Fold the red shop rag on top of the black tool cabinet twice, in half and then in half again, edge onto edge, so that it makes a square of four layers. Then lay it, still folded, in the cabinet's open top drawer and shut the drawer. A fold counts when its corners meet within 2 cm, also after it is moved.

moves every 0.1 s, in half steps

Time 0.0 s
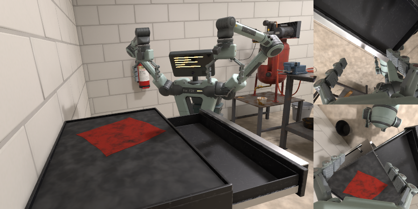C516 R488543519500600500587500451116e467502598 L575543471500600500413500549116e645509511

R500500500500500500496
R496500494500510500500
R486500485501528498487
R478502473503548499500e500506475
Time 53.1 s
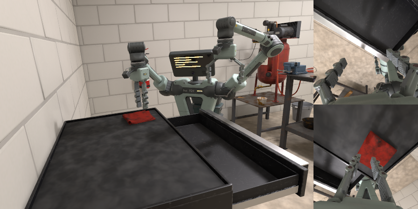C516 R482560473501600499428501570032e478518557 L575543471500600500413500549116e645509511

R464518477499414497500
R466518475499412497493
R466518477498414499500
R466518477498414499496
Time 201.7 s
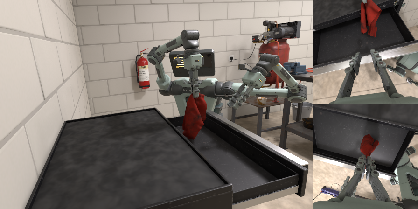C516 R543550469504599486473514595002e504513550 L585566470433571481475501597032e686573515

R499494497 L499502504501496503503
hold
hold
hold
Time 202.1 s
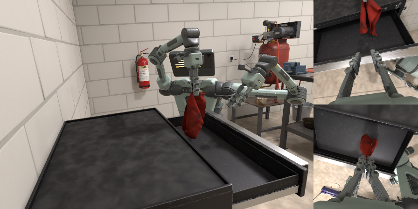C516 R543549469504599486473514595002e505513550 L585566470432571480473501596035e686575515

hold
hold
hold
hold
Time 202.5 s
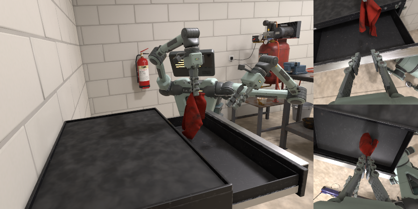C516 R543549468504599486473514595002e505513550 L585566470432571481473500596035e686575515

hold
hold
hold
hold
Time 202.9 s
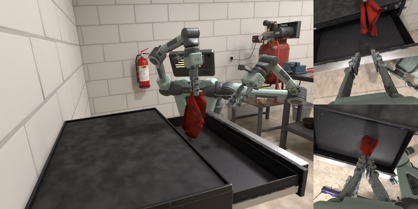C516 R543549468504599486473514595002e505513550 L585566470432571481473500596035e686575515

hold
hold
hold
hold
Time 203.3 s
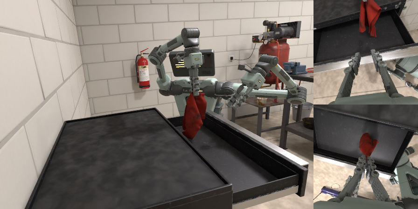C516 R543549468504599486473514595002e505513550 L585566470432571481473501596035e686575515

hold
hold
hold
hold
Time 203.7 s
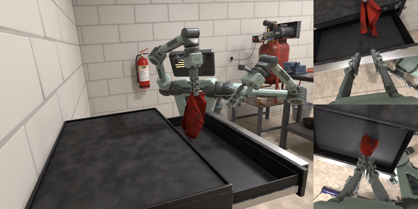C516 R543549468504599486473514595002e505513550 L585566470432571481473501596035e686575515

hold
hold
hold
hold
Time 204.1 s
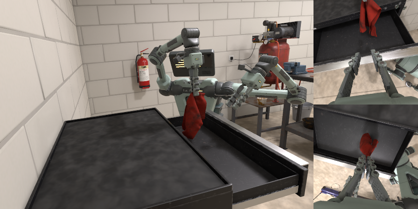C516 R543549468504599486473514595002e505513550 L585566470432571481473501596035e686575515

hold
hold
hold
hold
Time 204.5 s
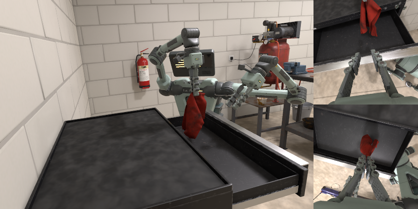C516 R543549468504599486473514595002e505513550 L585566470432571481473501596035e686575515

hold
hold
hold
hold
